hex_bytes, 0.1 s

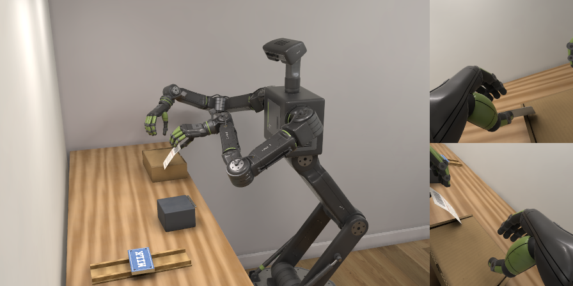R -262 673 2127, 4 94 -35, -64 -25 -73, 46, tips 15 16 124, 21 77 125, 4 77 126, -12 78 122, -27 80 109. L -168 668 1952, -61 78 12, 76 54 37, 32, tips 15 -23 124, 21 -69 126, 4 -70 125, -12 -70 121, -27 -72 109. Base. Camera 840, -1 32 95, 100 2 0

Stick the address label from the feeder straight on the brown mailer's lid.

79E83A83B80080080084080080080080080080080080080080080080080080080081E7E17D0800800800ABC800800800800800800800800800800800800800800800800800800
